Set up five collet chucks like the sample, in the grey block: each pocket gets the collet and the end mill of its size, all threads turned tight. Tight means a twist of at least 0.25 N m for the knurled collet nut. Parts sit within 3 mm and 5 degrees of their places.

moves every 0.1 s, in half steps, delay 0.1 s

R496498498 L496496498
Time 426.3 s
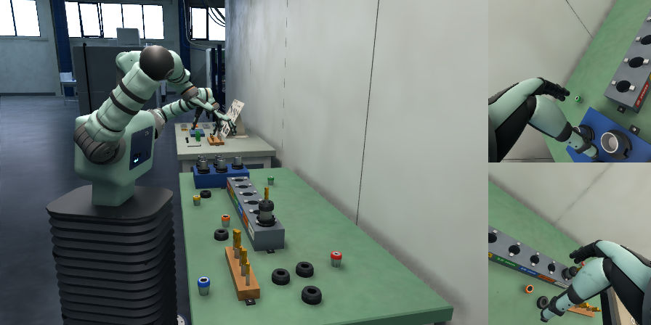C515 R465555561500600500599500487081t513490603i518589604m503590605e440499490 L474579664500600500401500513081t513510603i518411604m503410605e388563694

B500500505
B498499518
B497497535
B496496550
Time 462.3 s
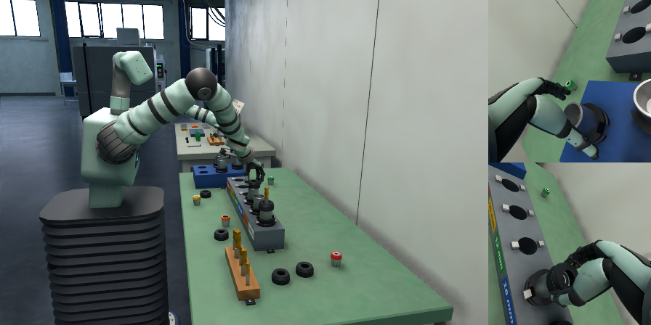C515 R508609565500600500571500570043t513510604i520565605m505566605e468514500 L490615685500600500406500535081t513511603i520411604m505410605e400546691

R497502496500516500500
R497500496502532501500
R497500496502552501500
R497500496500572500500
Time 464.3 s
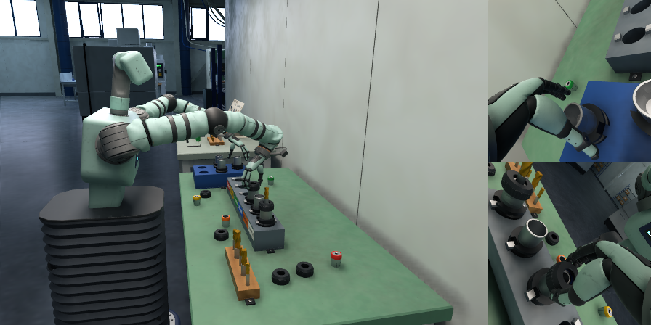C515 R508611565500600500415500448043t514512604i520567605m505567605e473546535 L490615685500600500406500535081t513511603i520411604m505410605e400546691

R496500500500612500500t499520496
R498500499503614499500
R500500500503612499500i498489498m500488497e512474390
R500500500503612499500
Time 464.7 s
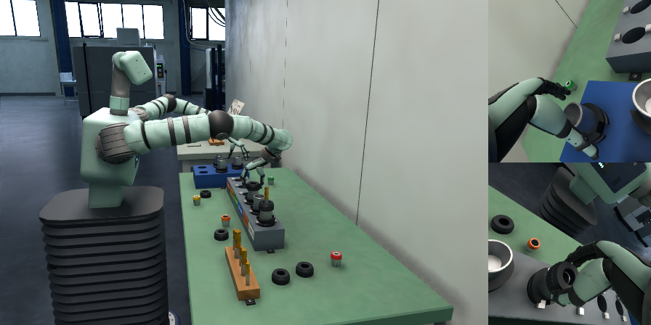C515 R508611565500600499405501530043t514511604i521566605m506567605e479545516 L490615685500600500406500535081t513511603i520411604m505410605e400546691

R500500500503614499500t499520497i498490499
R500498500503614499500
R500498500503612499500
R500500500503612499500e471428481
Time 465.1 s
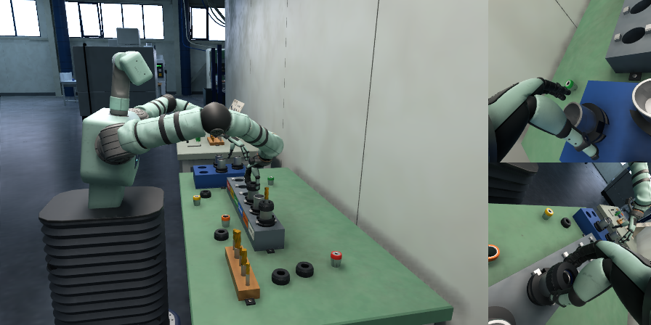C515 R507611565500600498460501592043t513510604i520565605m506566605e477536494 L490615685500600500406500535081t513511603i520411604m505410605e400546691

R499500502503612499500m499490498
R498500499501600498500
R500498496501566498500
R502498496500536500500t504522496i499492499
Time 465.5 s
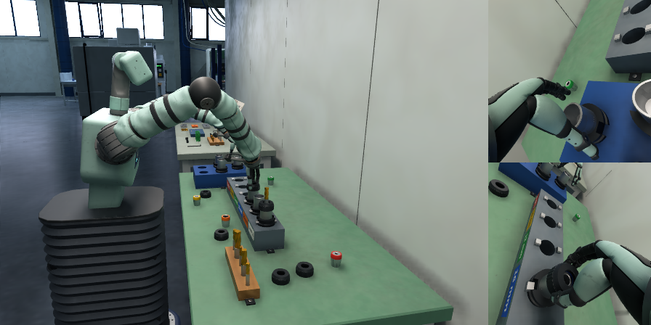C515 R507611565499600500540500591043t510510604i520564605m506566605e469517500 L490615685500600500406500535081t513511603i520411604m505410605e400546691

R500500496500526500500
R500498496499524497500t504521497
R499498497499522497500t503520497e494492526
R499498497498522499500t501519497
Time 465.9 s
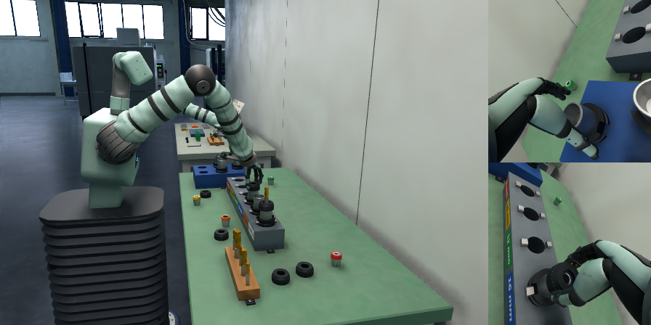C515 R508611565500600501561499579043t513510605i520565606m505566605e465511509 L490615685500600500406500535081t513511603i520411604m505410605e400546691

R499500497499524502500t501518497i499492498m500491498e496496518
R499500497500524500500
R497498496500524500500i499492499e497498516
R497498496500516500500t501520497i499491499m499490498
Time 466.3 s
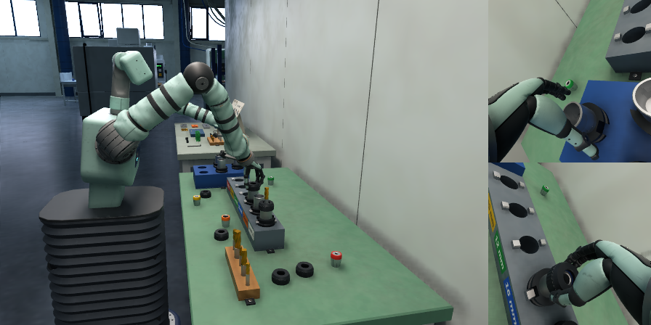C515 R508611565500600500574500567043t513510604i520565605m506566605e464509512 L490615685500600500406500535081t513511603i520411604m505410605e400546691

R499498497500506500500t502523496i499489499m499488497
hold
Rt502522496
R499500497t502520497i498491499m500489498 Lt500497501i500503501m500501500
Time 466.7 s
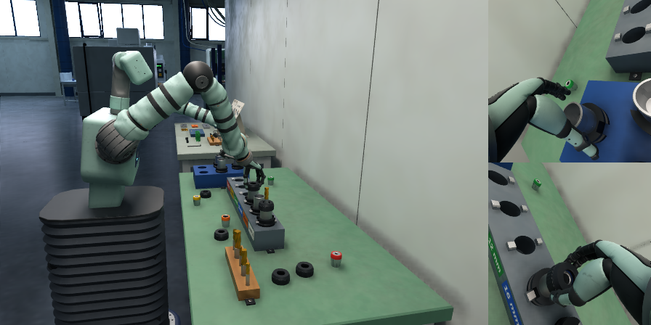C515 R508611565500600500579500562043t513511604i521565606m505567605e464509513 L490615685500600500406500535081t513511603i520411604m505410605e400546691

R500500496500498500500t501509499i499496499m500495499 L498514499t500492502i500510501m500507500
R502498492500494500500t499500500i500501500m500501500 L496538498t500487502i500514501m500512500
R502498492499486502500t499499500m500501500 L496544498i500512500m500512500
R503500495496478505500t499498500i500501500m500501500e505506494 L499534497t500491500i500511500m500512500
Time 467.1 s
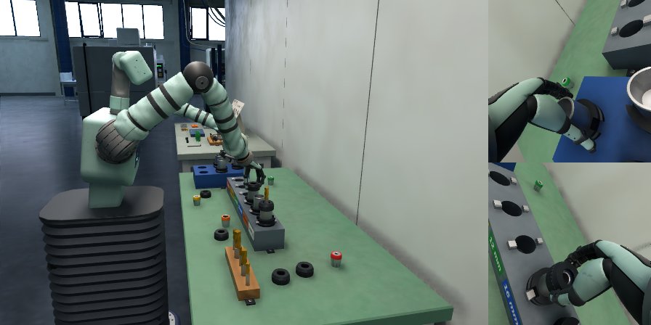C515 R508611565500600500576500565046t514509605i521567605m505568605e464509512 L490621685500600500406500535068t513502605i520423606m505419605e401548691

R500498496496482503500t499498500i500501500m500502500 L500520496i500511500m500512500
Rt500497500i500503500m500504500 L497506496t499509498i499498500m500512500
Rt500494500i500509500m500507500 Lt500494501i499503500m500503500
Rt500495500i499509500 Lt501475500i499511499m500510498
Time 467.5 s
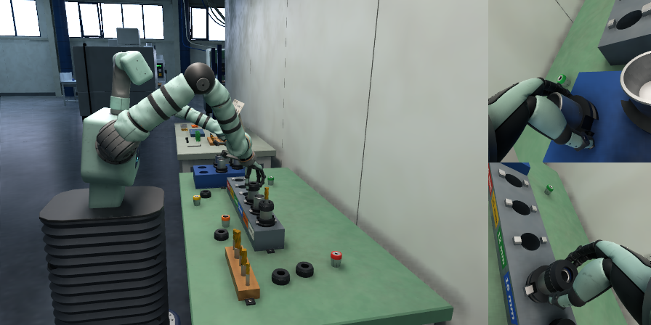C515 R508611564498600498570503572051t513506605i521570606m505571605e465510510 L490625685500600500406500535061t513502605i520428606m505429606e402550691

Rt500497500i499504500 L496496500t502458494i499520497m500517495
R498498499 L496492498t502459493i498521497m500520494
L497488496t502459491i498522496m499522493
L499484497m499522494
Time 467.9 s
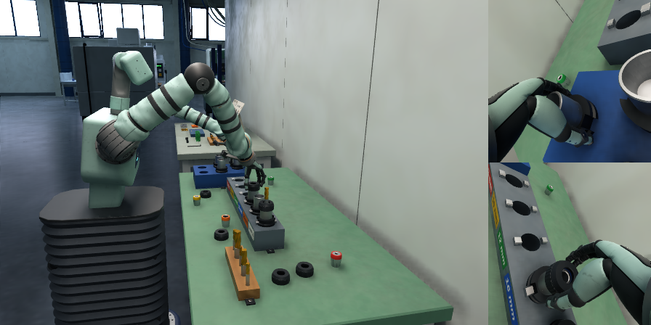C515 R508611565498600498570503572061t513503605i520576606m505575605e465510511 L490625685500600500406500535055t513497606i520429606m505429605e402550691

L499478497i498522496
L497472496
L497460496
L497446496
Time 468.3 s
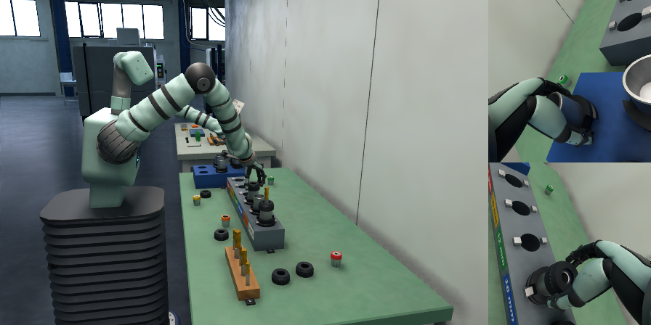C515 R508611565498600498570503572061t513503605i520576606m505575605e465510510 L490622685500600500406500535055t513497605i520429605m505429605e401549691

L498422495
L498408495
L500414473
L503428444e504472493
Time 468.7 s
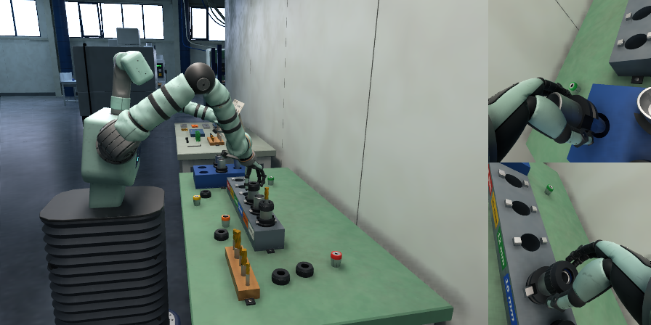C515 R508611565498600498570503572061t513503605i520576606m505575605e465510510 L490607685500600500406500535055t513497605i520429605m505429605e398544691

L507448419e513476491
L509468404e523480489
L510480398
L508484397
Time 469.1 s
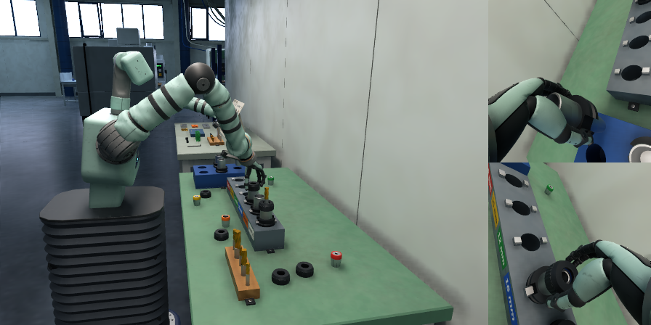C515 R508611565498600498570503572061t513503605i520576606m505575605e465510510 L492600667500600500406500535055t513497605i520429605m505429605e399539689

L506488398
L507488399
L508488397e553488475
L508488397e554486471
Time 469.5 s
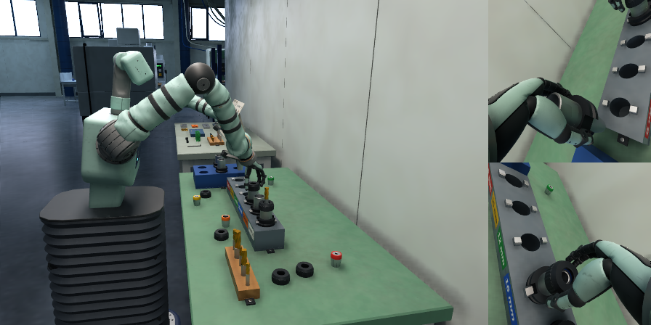C515 R508611565498600498570503572061t513503605i520576606m505575605e465510511 L494599645500600500406500535055t513497605i520429605m505429605e408536686

L508488397e557484466
L507490399
L506496407t501460492
L505498418
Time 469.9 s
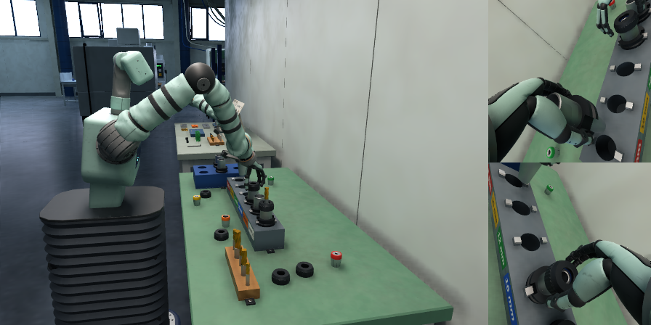C515 R508611564498600498570503572061t513503605i520576606m505575605e465510511 L497600623500600500406500535055t513497605i520429605m505429605e420533679

L502504436
L501508458
R496496498 L498504477
hold
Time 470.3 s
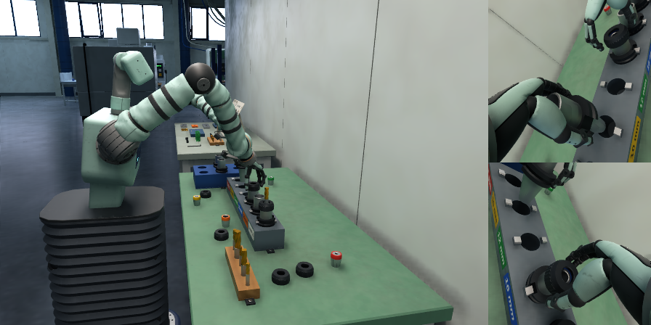C515 R509611564498600498570503572061t513503605i520576606m505575605e465510511 L498603611500600500406500535055t513497605i520429605m505429605e429534672

hold
hold
hold
R497498496
R498498495 L496490498
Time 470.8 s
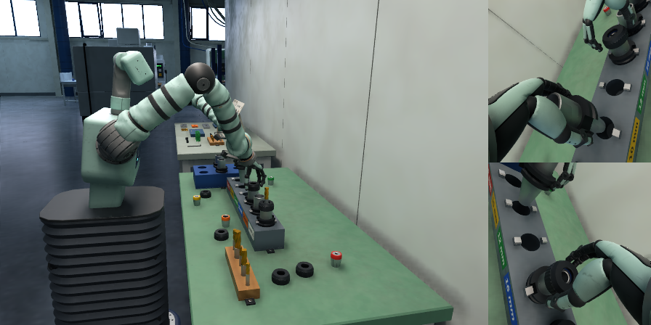C515 R508611564498600498570503572061t513503605i520576606m505575605e465510511 L498603611500600500406500535055t513497605i520429605m505429605e430534672

R496498494 L494490499
R496498494
hold
hold
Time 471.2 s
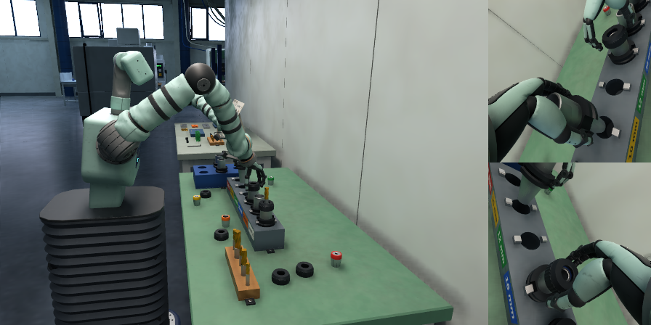C515 R509611564498600498570503572061t513503605i520576606m505575605e465510510 L498603611500600500406500535055t513497605i520429605m505429605e429534672

R495496502500502500500t500501500i500501500m500499500 L499500497501498498500
R494494504500504500500t500506500i500495500m500493500 L502510496
R495494502500504500500t500511500i500490500m500489500 L500518496500498500500
R497496501500510500500i500490500m500495500 L497522496
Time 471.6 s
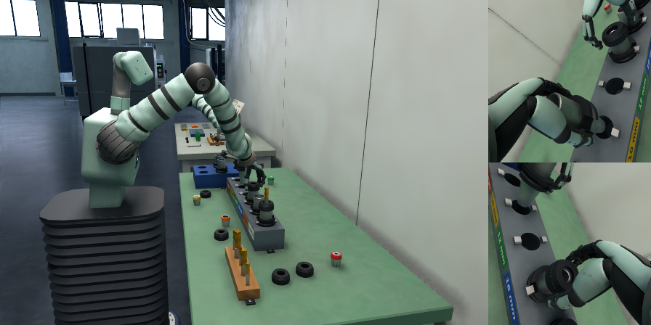C515 R508611564498600498571503571058t513504605i520575606m505573605e464509511 L498605611500600500406500534055t513497605i520430605m505429605e430536672

R498496499500534500500t500504500i500497500m500495500 L497528496
R496496498500562500500t500499500m500499500 L496530498
R497496501501586498500t502516498i499493499m500492498e489500550 L496530498e513522495
R497496501501604498500t503532492i499484497m500485495e506516534 L496530498e514522494
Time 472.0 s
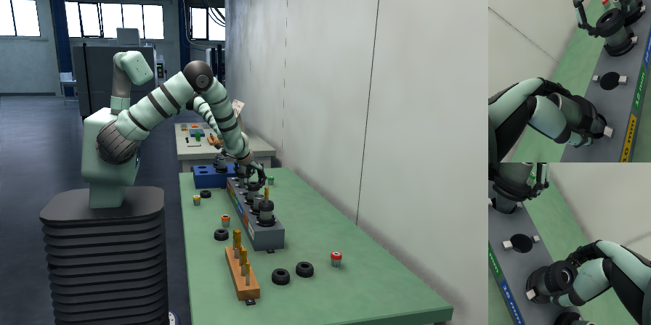C515 R508611564497600499587503550047t512508605i520569606m505567606e462508517 L499613610500600500406500534055t512497605i520430605m505429605e432541671

R497498496500610500500t505543486i498480495m499481493e519532525 L496524498e512520495
R496498498498610499500t506540487i498482496m499482494e529548523 L496518498e509518495
R496498498497610501500t506537488e517546542 L497514496e506514496
R496498498499610502500t505531492i499485497m500485496 L499508497e506512496
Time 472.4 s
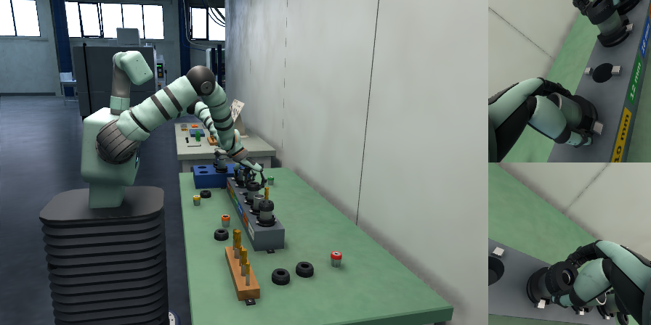C515 R508611564498600501596503471042t510511604i520565605m505565605e465513522 L498621611500600500406500533055t512497605i520430605m505429605e434545671

R496498498500610500500t504524495i499489498m500489497 L496504498e507512495
R496498498500604500500t504518498i500492499m500492499 L496502498e504506497
R496498500500564500500t504513498i499495499m500494499 L496498498e505502494
R497498501500522500500t504510499i499496499m500495499 Le504500495
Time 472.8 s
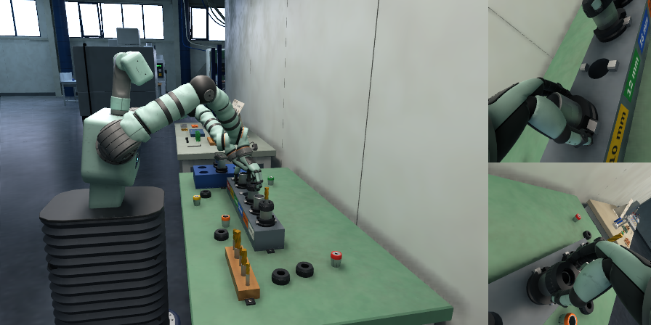C515 R508611564498600503544503410043t511510604i520566605m505565605e464520536 L498625610500600500406500534055t512497605i520430605m505429605e435548671

Rt503508500i499496500m500496500
Rt502510500i500494500m500493499
R498498499t503518498i500491499m500490498
Rt503523496i499488498m500488497
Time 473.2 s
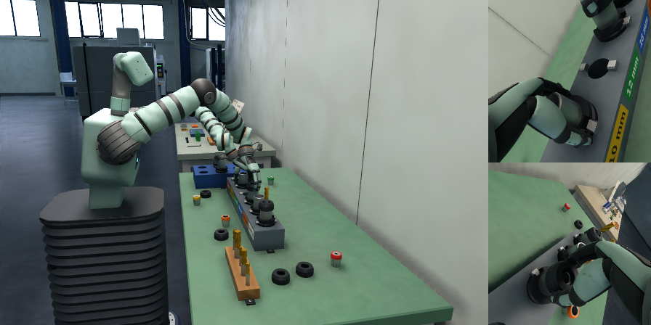C515 R508611564499600503535503406044t512510605i520567605m505566605e463522538 L498625610500600500406500533055t512497605i520430605m505429605e435548671

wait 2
R498498499500496500500t503519497i499490499m500490498 L498494499t503465494i498519497m500518495
R500498500502488501500t501508499i500496499m500496499 L498498499t501485500i499508500m501508499
R501498498507466504500t500499500i500501500m500501500 L498496499t500501500i500499500m500499500
R501498498513440506500i500501500m500501500 L498490499i500499500
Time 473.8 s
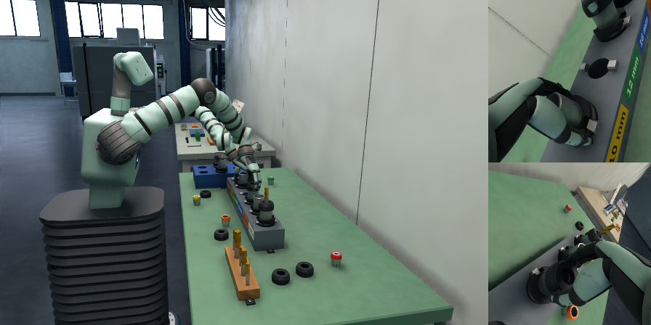C515 R508611564498600503539503408044t512510605i520566605m505565605e464521537 L498625610500600500406500534056t512497605i520429605m505429605e435548671

R502498496516414512500t500498500i500501500m500502500 L497476496t500501500i500499500m499499500
R504498497518398518500t500498500i500502500m500502500 L497460496t500501500i500498500m500498500
R503496499513392520500t499496500i500504500m500504500 L493440496500504500500t500504500i500495500m500495500
R500496500509390518500t500494500i500508500m500509500 L487426496500510500500t500508499i500489500m500489500
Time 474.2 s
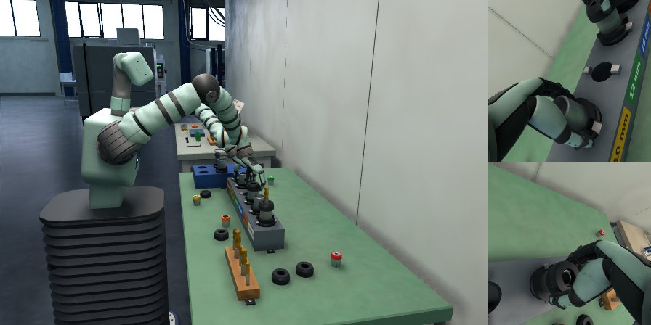C515 R508611565485599508583517447049t512507605i520569605m505569605e468518520 L498620611500600500406500533060t512500605i520427606m505426605e434545671

R499496502504392511500t500496500i500506500 L470424494500522500500t500506500m500491500
R499498502503392504500t501498500i500503500m501504500 L450432489500538500500t500502500
R496498503502392501500t501500500e517550437 L428464487500556500500m501498500
R496498503502392501500m500499500 L417498484502568501500
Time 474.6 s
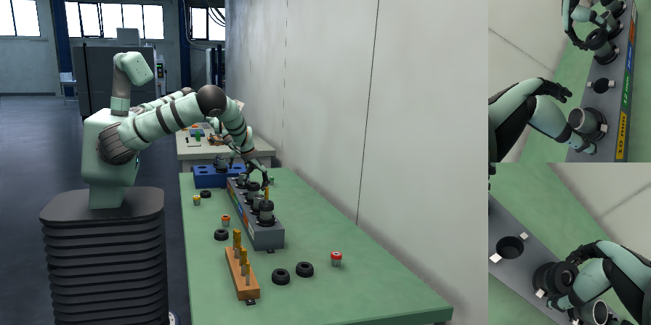C515 R508611565475597492593526526061t512503605i520576605m505577605e474526500 L492605609501600500413501549077t512506604i520416606m505416606e427535674

R496498503502390501500 L417524484501568503500
R496498500502390501500 L418542485499566502500
R496498498502392501500 L421550484499564502500
R494498499502392501500 L421550484501564503500
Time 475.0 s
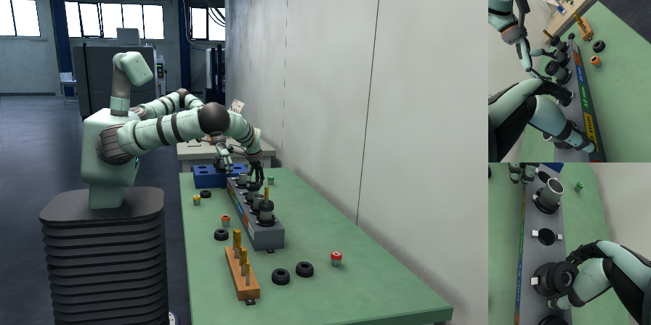C515 R508611565489597476542526587060t513503605i520576605m505576605e477539490 L474609606501600500448500585077t512506605i520416605m506416606e421539680

R492498498502392501500 L421552484501562503500
R492498498500390500500e511544532 L423554484499560502500e510546503
R495498497500390500500e509532545 L429552485499556502500e514542498
R495498497500392500500 L439550488499548502500
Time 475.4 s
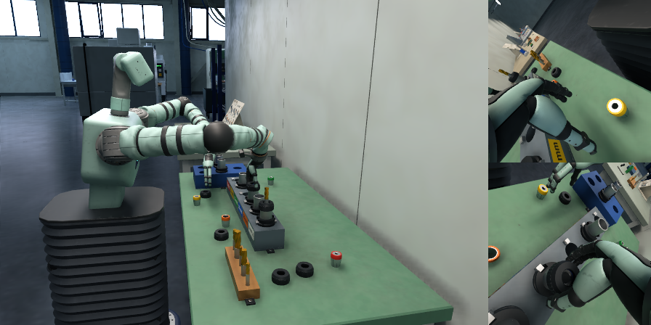C515 R508611565510597476464526590060t513503605i520576605m505576605e480550492 L458621603501600500492500600077t512506605i520416605m506416606e421549682

R495498496500392500500 L458542490500532500500
R495498496498392499500 L476530495500518500500
R495496496498392499500 L488514497502508501500
R496496494498390499500e499502548
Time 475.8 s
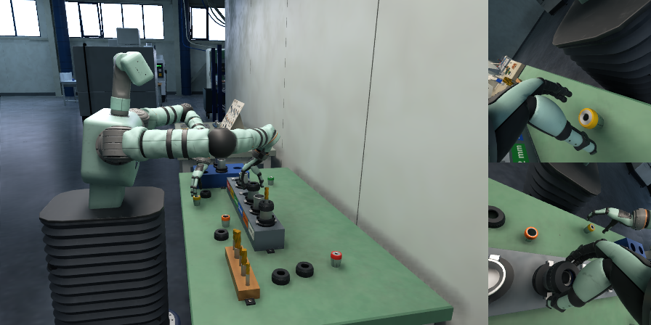C515 R508611565524597492409525533060t513503605i520576605m505576605e481556502 L449631601501600500519500598077t512506605i520416605m506416606e423557681

R499498493499390497500 L496498498500500500500
R499498493499392497500
R500496496497392496500
R502496496497398496500
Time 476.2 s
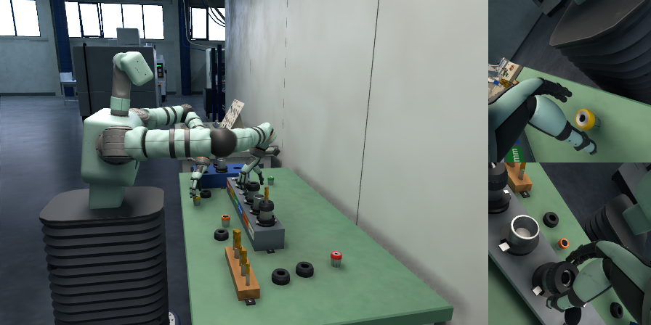C515 R507611564522597514414526455060t513503605i520576605m505576605e481557509 L448631601500600500520500598077t512506605i520416605m506416606e424557681

R499498497498438499500
R499498497498480499500
R499496497
hold
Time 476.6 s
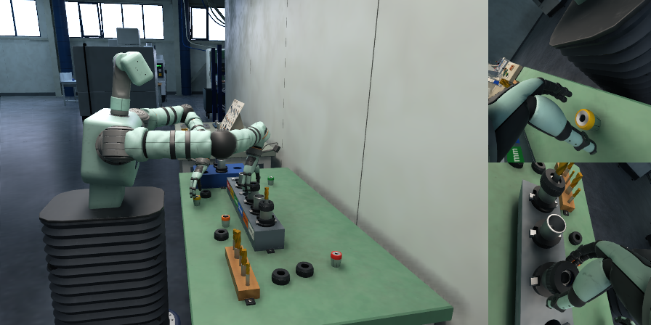C515 R508611564513597522446525420060t513503605i520576605m505576605e481559511 L448631601500600500519500598077t512506605i520416605m506416606e424557681

hold
hold
R497496496500502500500t500505500i500494500m500495500 L498508499t500495500i500505500m500505500
R498496495500504500500t500511500i500489500m500489500 L499516497t500490500i500511500m500510500
R499498497500506500500t500505500i500497500m500498500 L497518496t500490500i500511500m500511500
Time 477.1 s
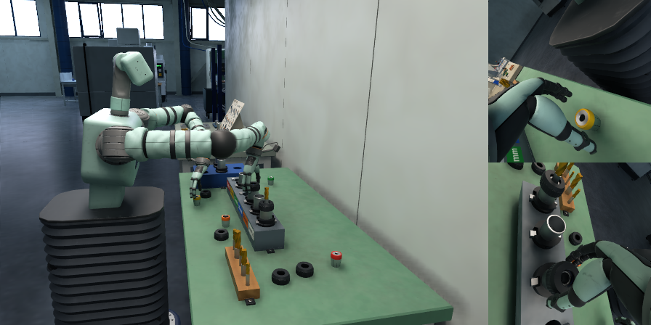C515 R508611564514597521445525420058t513504605i520574605m505575605e481558510 L448632601500600500519500598075t512504605i520417606m506417606e424558681

R498498499500510500500t501517498i499493499m500493498 L497516496t500491500i500510500m500511500
R496498498501534498500t503532493i499486498m500487496 L498512499t500491500i500511500m500512500
R496498498501562498500t504540488i498480497m500482495 L498510499t500491500i500511500m500512500
R494496499500588500500 Lt500491500i500512500m500513500
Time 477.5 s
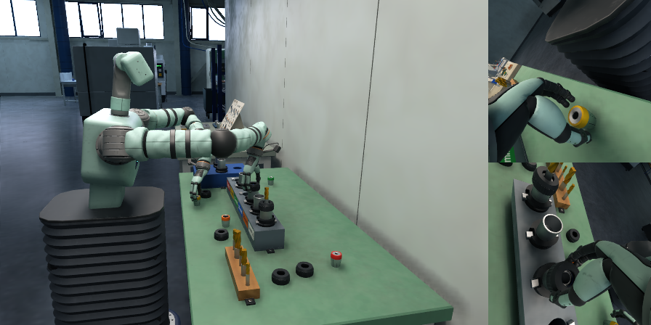C515 R508611564517597519435526428046t512510604i520568605m505568604e481558510 L448636601500600500519500598048t513492605i520432606m506431606e425560681

R496496500502606501500t505541485i498477495m500480494 Lt500491500i500506500m500506500
R497498501503612499500t505539486i498478495m499481495 Lt500490499i500506499m500505499
R497496501501614498500t504534490i498482496m499484496 Lt501492498i499506498m500505498
R499496502500614500500t504527494i498485498m500487498 Lt502479493i498513496m499512495
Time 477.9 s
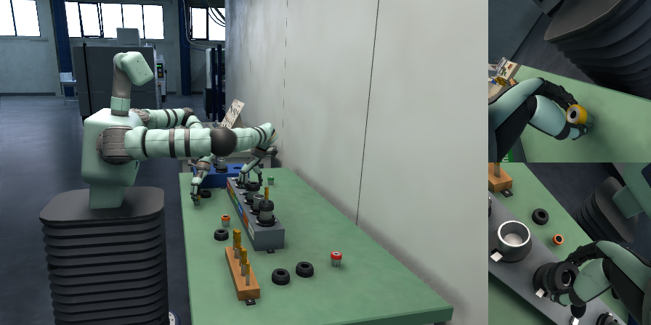C515 R508611564525597502404525492044t512511605i520567605m505568604e481556507 L448637601500600500519500598028t512483605i520442606m506442606e425561681

R499498502501614498500t503521496i499489499m500490499e500490455 Lt504466486i497519494m499518492
R502498501501614498500t503515498i499491499m500493499 Lt504465485i497519493m499517492
R502498501501614498500t502511499i499493500m500494500e492474452 L498494499t504465485i497521493m499519492
R503498499501614498500t502510499m500495499 L499482497t504467486i497520493m500518493
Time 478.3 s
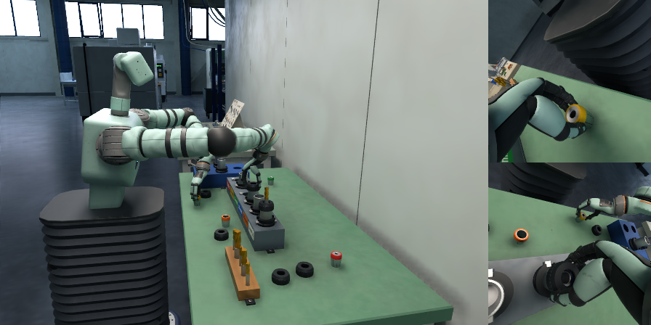C515 R508611565518597481432526568045t513510605i520568605m505568605e481554497 L448637601500600500519500598024t513480604i520444605m505444605e425561681

R504498497501612498500t502516498i499490499m500492499 L501464498t503471489i498518494m501516494
R504498497501612498500t502526495i499485498m500488498 L506444501500498500500t502477493i498514496m501512496
R504498495501614498500t503537489i498479496m500482495e489444495 L517426502500494500500t501484495i498511497m499509496
R503498495500614500500t503538488i498479495 L533418505500488500500t501489497i498509498m500507497
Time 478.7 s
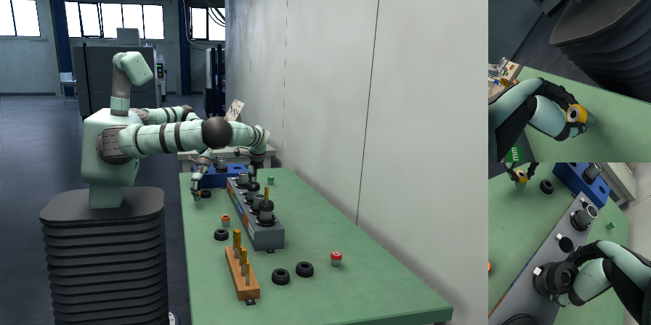C515 R508611565498597474508526596045t513510605i520568606m505568605e479545490 L449630601501600500519500598024t513481604i521444605m505445606e423557681

R503498495500614500500t503536489 L551420509500482500500t500492498i498507498m500505498e498456495
R503498495498614499500t503534490i498481496m499484496 L566428510500478500500t500494499i499505499m501503499e505460489
R502496492498612499500t503530492i498484497m499487497 L574438512500476500500t501491499i499505499
R500496491498612499500t502523495i498488498m500490498e484448568 L582448515500474500500t502484497i498508498m500506498
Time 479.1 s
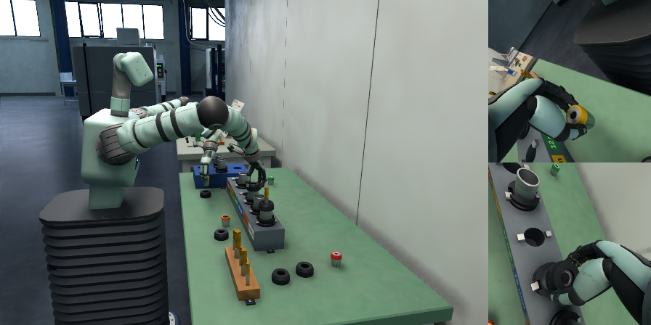C515 R508611565479597485579526556044t513511605i521567605m505567605e476531495 L460614603500600500506500600026t512483604i521444605m505445605e422547681

R499498493499614502500t500514498i498492499m500495499e484458579 L586456515500472500500t502478495i498511497m499509497
R499498493499614502500t500510499i499494500m500496500 L586458515501470498500
R497496492498612499500m500497500 L586462515501470498500t502481495
R495496493498612499500t500515498i499493499m500496499 L584468515501472498500t502484496i498510497m500508497
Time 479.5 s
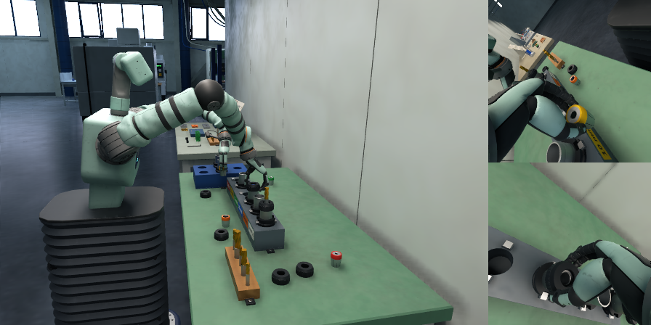C515 R509611564475597507594526476046t513509605i520567605m505567605e472521510 L479604607500600500485500599025t512482605i521444606m505445605e426543678

R495498493499614502500t501523496i498489498m500492498 L579476512501472498500t501486496i498509497m501507497e528494476
R494496495500612500500t502534491i498484497m499486496 L558490509501478498500t501487497m501506498e524496478
R494496495500604500500t503539488i498481496m499484496e501522538 L538502505501486498500t501487497i498508498
R495496496500564500500t504539488 L517502502t502483496i498509498m500507498
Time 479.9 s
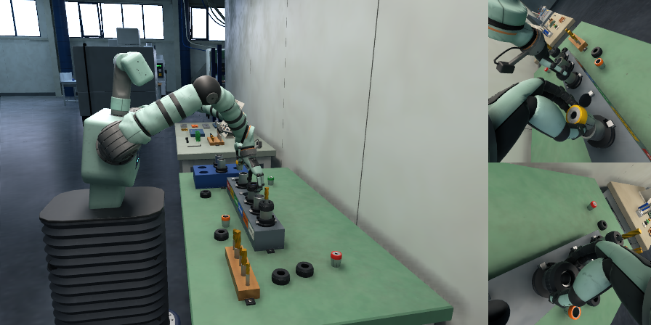C515 R508611564489597523542526413045t513509605i520567605m505567605e468519525 L495600610499600499466500594025t512483604i520445605m505445605e431542673

Rt504536489m500485496 Lt502482495i498510497m500507497
R497496496502502501500t504533491i498484497m500487497 L497496496t502482496
Rt504527494i498487498m500490498 Lt502484496i499509497
Rt503521497i498490499m500492499
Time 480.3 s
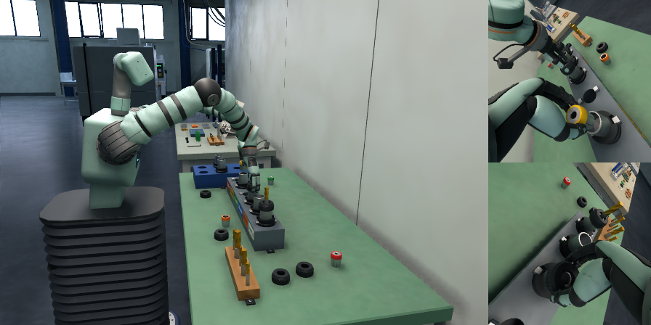C515 R508611564496597525516525404044t512510605i520567605m505567605e468521527 L498600611500600500464500593025t512482604i520444606m506445605e432542673

Rt503516498i499492499m501495499
Rt502513499i499494500m501496500
Rt502511499i499495500m501497500 L498498495t502482495i498510497
Rt502516498i499492499m500495499
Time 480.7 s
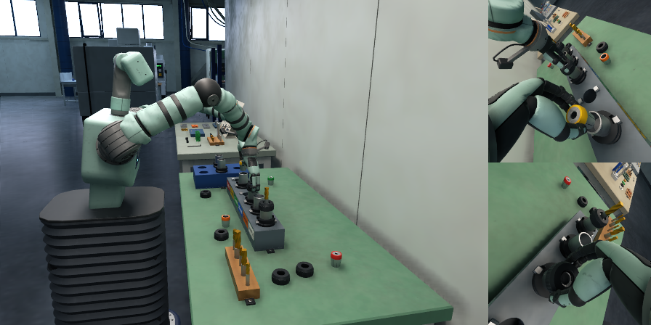C515 R508611564496597525516525405046t513509605i520567605m505567605e468521527 L498600611500600500464500593025t512482604i521445605m506445605e432542673

Rt502525495i499487498m500490498 L499496497
Rt503536490i499482496m499485496
Rt504538488i498481496m500484495 Lt502481495i498511497m499508497
Rt501520497i499491499m500492498 L497500496
R499496497500496500500t500499500i500501500m500501500 L497508496
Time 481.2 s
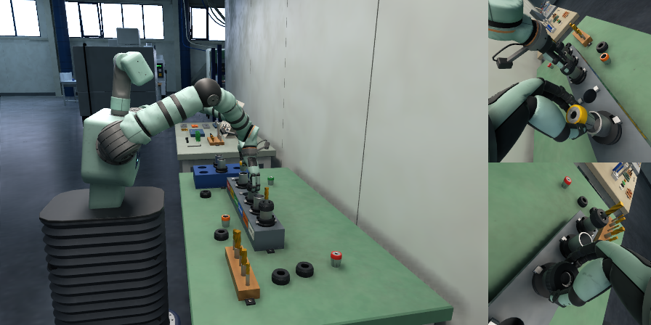C515 R508611564495597525516525405044t513510605i520567605m505566605e468521527 L498601611500600500464500593025t512482604i521445605m505445605e432543672

R499496497502478501500t500499500 L498516499
R501498498502452501500t500498500i500502500m500502500 L498524499
R501498498500426500500t500498500i500502500m501502500 L497524496
R501496498503404499500t499498500i500503500m501503500 L497522496
